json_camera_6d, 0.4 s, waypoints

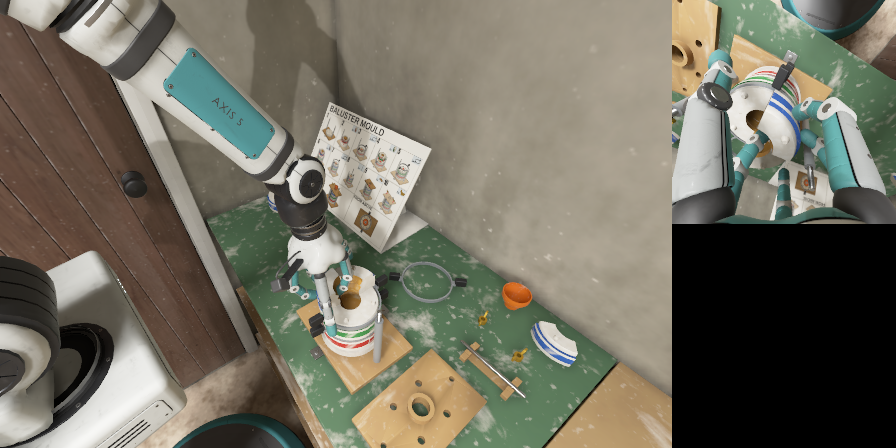R -18 120 619, 17 75 64, -11 -63 77, 126, tips 0 -95 146, 27 -9 145, 16 24 146, -53 72 147, -21 -7 151. Base. Camera 645, -6 -75 -66
{"arm": {"position": [-0.018, 0.120, 0.619], "rotation": [-0.980, 0.199, 0.021, -0.112, -0.629, 0.769], "gripper": 0.126, "thumb": [0.000, -0.095, 0.146], "index": [0.027, -0.009, 0.145], "middle": [0.016, 0.024, 0.146], "ring": [-0.053, 0.072, 0.147], "little": [-0.021, -0.007, 0.151]}, "base": [0.000, 0.000, 0.000]}

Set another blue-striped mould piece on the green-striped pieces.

{"arm": {"position": [-0.015, 0.125, 0.622], "rotation": [-0.979, 0.201, 0.022, -0.112, -0.630, 0.769], "gripper": 0.122, "thumb": [0.000, -0.094, 0.145], "index": [0.021, -0.007, 0.143], "middle": [0.013, 0.019, 0.144], "ring": [-0.053, 0.072, 0.147], "little": [-0.012, -0.004, 0.147]}, "base": [0.000, -0.001, 0.000]}
